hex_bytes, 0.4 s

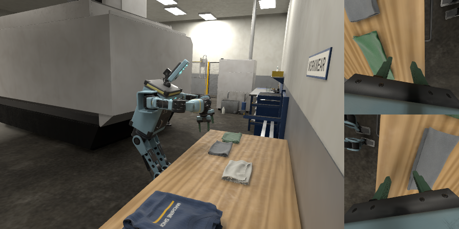R 280 501 1776, 9 100 -4, 100 -9 3, 59. L 382 501 2068, 24 97 -10, -64 23 73, 50. Base. Camera 1449, 0 20 98, 100 -2 0

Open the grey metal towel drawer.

80080080080080080075F8008008008008008008BD5D4555805
